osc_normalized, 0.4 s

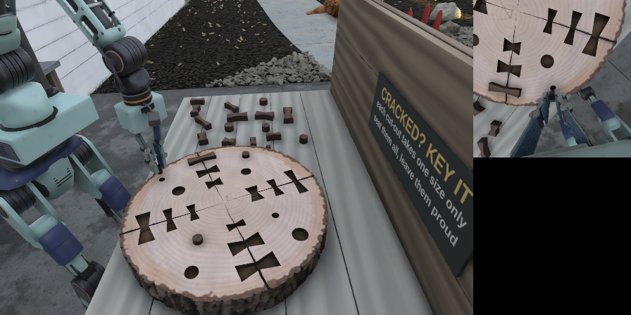R 427 32 117, -1 1 -100, -27 -96 0, 14. Base. Camera 903 -437 574, -37 72 -59, 91 40 -8

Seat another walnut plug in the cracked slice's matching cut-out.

[0.008, -0.024, -0.039, 0.000, 0.000, 0.000, 1.00, 0.000, 0.000, 0.000]
